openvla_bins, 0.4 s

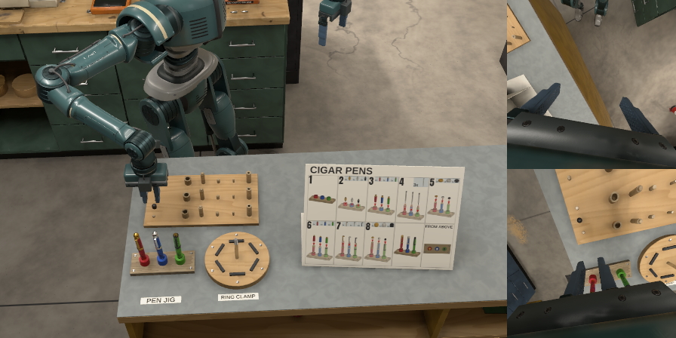R -286 81 1684, 1 68 73, 100 -2 1, 24. L 240 -416 1823, 1 68 74, 58 -60 55, 110. Base. Camera 1441, -1 -68 -74

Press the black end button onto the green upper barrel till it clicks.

118 127 196 128 128 128 55 128 128 128 128 128 128 255 128 128 128
